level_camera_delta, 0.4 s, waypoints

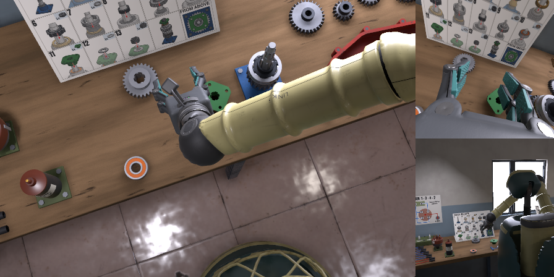R -68 924 301, -25 71 66, 93 -1 36, 71. Base. Camera 1822, 0 98 20, 100 0 0

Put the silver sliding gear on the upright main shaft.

R402531552501497500500 B500500500
